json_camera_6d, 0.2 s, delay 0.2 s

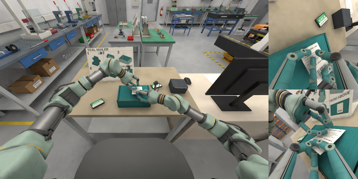R 25 26 621, -82 -19 53, 42 42 80, 0, tips 0 -5 145, 7 1 146, -3 6 146. L 12 -27 679, 59 46 66, 78 -55 -30, 14, tips 0 15 147, 13 -7 147, -13 -8 147. Base. Head 0 45. Camera 579, 0 -70 -71
{"right": {"position": [0.025, 0.026, 0.621], "rotation": [0.377, -0.887, 0.268, 0.421, 0.422, 0.803], "gripper": 0.000, "thumb": [0.000, -0.005, 0.145], "index": [0.007, 0.001, 0.146], "middle": [-0.003, 0.006, 0.146]}, "left": {"position": [0.012, -0.027, 0.679], "rotation": [-0.223, -0.694, 0.685, 0.777, -0.550, -0.305], "gripper": 0.014, "thumb": [0.000, 0.015, 0.147], "index": [0.013, -0.007, 0.147], "middle": [-0.013, -0.008, 0.147]}, "base": [0.000, 0.000, 0.000], "head": [-0.001, 0.785]}

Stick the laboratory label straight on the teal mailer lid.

{"right": {"position": [0.022, 0.025, 0.620], "rotation": [0.377, -0.887, 0.268, 0.421, 0.421, 0.803], "gripper": 0.039, "thumb": [0.000, 0.020, 0.127], "index": [-0.026, -0.015, 0.116], "middle": [0.026, -0.017, 0.115]}, "left": {"position": [0.012, -0.027, 0.679], "rotation": [-0.223, -0.694, 0.685, 0.777, -0.550, -0.305], "gripper": 0.014, "thumb": [0.000, 0.015, 0.147], "index": [0.013, -0.008, 0.147], "middle": [-0.013, -0.008, 0.147]}, "base": [0.000, 0.000, 0.000], "head": [0.000, 0.785]}
